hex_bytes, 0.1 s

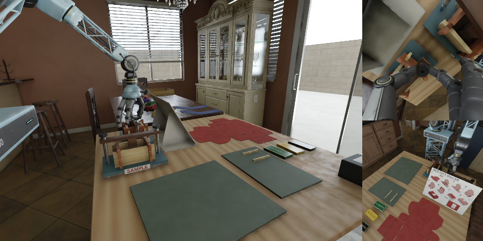R -258 257 965, 1 100 0, -48 0 -88, 26, tips 0 -26 175, 30 98 176, 0 23 178, -30 95 176. Base. Camera 439, -1 29 96, 100 4 0

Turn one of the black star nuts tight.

7F88088017FD8017C8ECC8007CE81580080080080084681F800800800800800800
